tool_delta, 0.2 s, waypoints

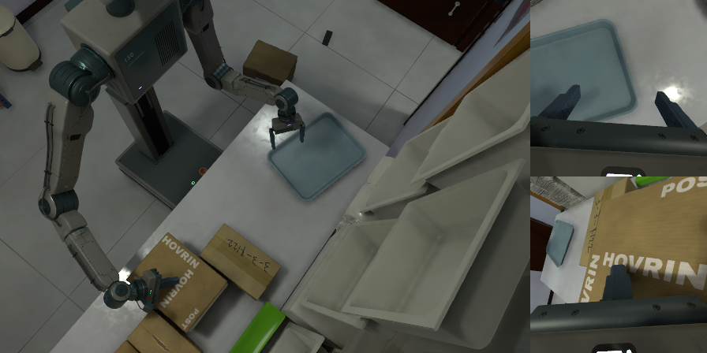R -225 1435 122, 76 59 27, -21 61 -77, 0. L 185 1419 668, 12 90 -42, -96 0 -29, 110. Camera 1614, 6 94 34, 100 -7 0

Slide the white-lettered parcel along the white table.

R450488479500498501501 L500500500500500500500
